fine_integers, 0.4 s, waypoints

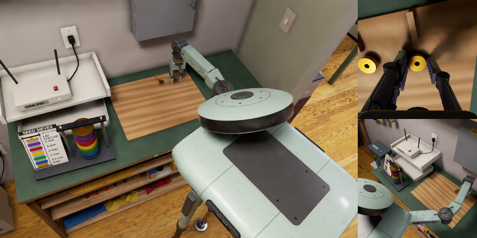R 768 -349 832, 0 0 -100, -43 -90 0, 35. Base. Camera -50 462 1975, 40 -44 -80, -64 -76 11
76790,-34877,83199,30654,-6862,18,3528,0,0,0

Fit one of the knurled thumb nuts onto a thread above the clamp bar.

76803,-34864,83232,30641,-6945,26,1876,-49,26,2
